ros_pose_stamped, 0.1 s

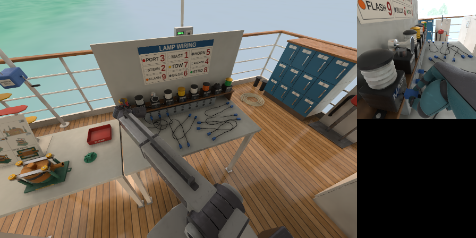R 840 52 152, 64 -15 -75, -22 -97 1, 0, tips 15 37 121, 16 61 122, 7 33 70, -8 29 64, -17 31 57. Base. Camera 27 136 836, 64 -31 -71, -44 -90 0
pose: {position: {x: 0.8396, y: 0.0523, z: 0.1516}, orientation: {x: 0.931, y: -0.104, z: 0.348, w: 0.044}}
gripper: {position: 0.0000}
thumb: {thumb_x: 0.0149, thumb_y: 0.0371, thumb_z: 0.1212}
index: {index_x: 0.0159, index_y: 0.0612, index_z: 0.1220}
middle: {middle_x: 0.0067, middle_y: 0.0326, middle_z: 0.0697}
ring: {ring_x: -0.0076, ring_y: 0.0291, ring_z: 0.0642}
little: {little_x: -0.0172, little_y: 0.0308, little_z: 0.0568}
base: {forward: 0.0000, left: 0.0000, turn_left: 0.000}

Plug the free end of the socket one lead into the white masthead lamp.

pose: {position: {x: 0.8431, y: 0.0523, z: 0.1519}, orientation: {x: 0.931, y: -0.103, z: 0.349, w: 0.043}}
thumb: {thumb_x: 0.0211, thumb_y: 0.0722, thumb_z: 0.1003}
index: {index_x: 0.0236, index_y: 0.0237, index_z: 0.1033}
middle: {middle_x: 0.0066, middle_y: 0.0323, middle_z: 0.0696}
ring: {ring_x: -0.0079, ring_y: 0.0290, ring_z: 0.0635}
little: {little_x: -0.0167, little_y: 0.0308, little_z: 0.0574}
base: {forward: 0.0002, left: 0.0000, turn_left: 0.000}
